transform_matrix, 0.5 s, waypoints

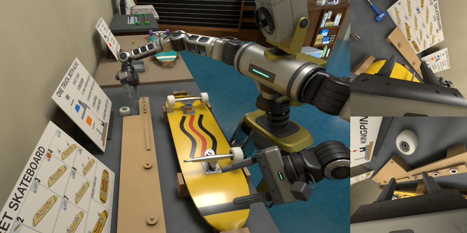R 439 -478 98, 9 63 -77, -71 -51 -49, 69. L 431 264 223, 71 -50 -50, 0 -70 71, 64. Base. Camera 704 509 645, -38 -74 -56, -89 46 -1
right matrix: 0.701 -0.708 0.086 0.439 -0.590 -0.508 0.627 -0.478 -0.401 -0.490 -0.774 0.098; gripper: 0.069
left matrix: 0.708 -0.003 0.706 0.431 0.500 -0.704 -0.504 0.264 0.499 0.710 -0.497 0.223; gripper: 0.064
base: 0.000 0.000 0.000

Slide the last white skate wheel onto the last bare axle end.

right matrix: -0.092 -0.956 0.277 0.464 -0.733 0.253 0.631 -0.515 -0.674 -0.145 -0.725 0.083
left matrix: 0.708 -0.003 0.706 0.430 0.500 -0.704 -0.504 0.264 0.499 0.710 -0.497 0.224
